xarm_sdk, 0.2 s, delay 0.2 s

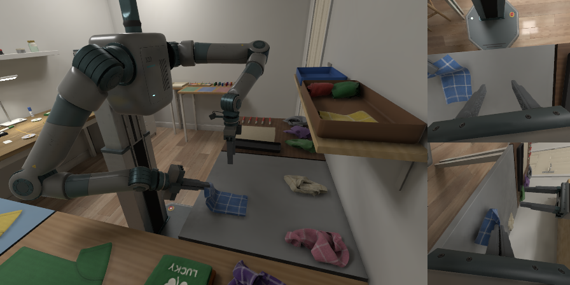R 353 -162 844, 71 55 -44, 35 26 90, 2. L 418 31 874, 0 0 -100, -7 100 0, 73. Camera 591 -768 1377, -27 85 -46, 96 28 -5
right.set_servo_cartesian([353.2, -161.9, 844.2, 116.1, -0.3, 127.5])
right.set_gripper_position(16)
left.set_servo_cartesian([418.4, 31.4, 874.4, -179.8, -0.2, -176.2])
left.set_gripper_position(485)

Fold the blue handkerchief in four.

right.set_servo_cartesian([398.6, -159.7, 852.5, 126.5, -0.6, 127.9])
right.set_gripper_position(13)
left.set_servo_cartesian([418.4, 31.3, 874.3, -179.9, -0.2, -176.2])
